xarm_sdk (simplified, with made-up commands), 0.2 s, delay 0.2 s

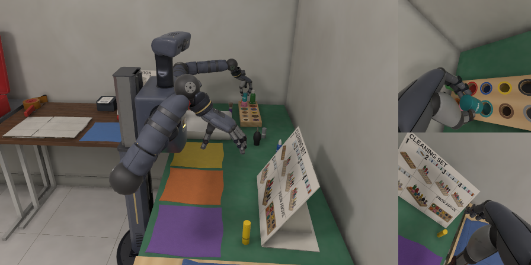R 299 -419 356, 0 0 -100, 100 0 0, 96, tips 15 -12 123, 21 106 124, 4 106 125, -13 107 122, -28 104 102. L 433 670 142, 0 0 -100, -85 -53 0, 25, tips 15 -24 125, 24 -63 126, 7 -65 125, -10 -43 56, -22 -42 51. Base. Camera 299 -1293 842, -7 89 -45, 100 8 -1
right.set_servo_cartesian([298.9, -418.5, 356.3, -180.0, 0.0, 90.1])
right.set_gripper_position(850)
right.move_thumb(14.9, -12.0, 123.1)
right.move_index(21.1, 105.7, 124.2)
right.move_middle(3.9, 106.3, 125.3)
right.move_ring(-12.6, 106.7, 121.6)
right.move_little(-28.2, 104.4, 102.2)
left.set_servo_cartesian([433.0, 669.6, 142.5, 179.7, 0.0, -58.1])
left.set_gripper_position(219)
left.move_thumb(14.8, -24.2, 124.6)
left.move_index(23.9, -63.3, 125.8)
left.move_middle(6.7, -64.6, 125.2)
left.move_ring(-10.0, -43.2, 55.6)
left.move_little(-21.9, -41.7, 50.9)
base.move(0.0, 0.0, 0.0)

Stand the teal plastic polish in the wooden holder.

right.set_servo_cartesian([299.2, -419.0, 356.1, -180.0, 0.0, 90.1])
left.set_servo_cartesian([432.1, 674.4, 100.3, 179.9, 0.2, -58.0])
left.set_gripper_position(87)
left.move_thumb(15.6, -37.2, 121.6)
left.move_index(22.4, -54.6, 123.1)
left.move_middle(6.1, -60.0, 124.2)
left.move_ring(-10.1, -43.4, 55.4)
left.move_little(-21.5, -41.7, 50.9)
